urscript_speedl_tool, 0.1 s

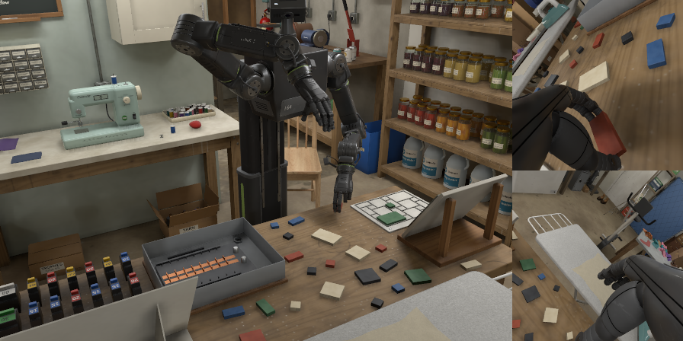R 150 376 1153, 0 100 0, 62 0 -78, 81, tips 13 -10 103, 18 89 104, 3 90 105, -11 90 102, -24 88 86. L 273 792 1454, 0 100 0, 29 0 96, 52, tips 13 -8 105, 20 -72 105, 5 -72 105, -8 -34 49, -18 -33 44. Base. Camera 837, -1 41 91, 100 3 0

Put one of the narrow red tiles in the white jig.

speedl(in_tool([0.000, 0.000, 0.000, 0.00, 0.00, 0.00]), a=5) # right
rq_move(0) # right
set_thumb([0.000, 0.000, 0.000]) # right
set_index([0.000, 0.000, 0.000]) # right
set_middle([0.000, 0.000, 0.000]) # right
set_ring([0.000, 0.000, 0.000]) # right
set_little([0.000, 0.000, 0.000]) # right
speedl(in_tool([-0.200, 0.095, -0.019, 0.01, 0.01, -0.72]), a=5) # left
rq_move(137) # left
set_thumb([0.000, 0.000, 0.000]) # left
set_index([0.000, 0.000, 0.000]) # left
set_middle([0.000, 0.000, 0.000]) # left
set_ring([0.000, 0.000, 0.000]) # left
set_little([0.000, 0.000, 0.000]) # left
set_base([0.000, 0.000, 0.00])
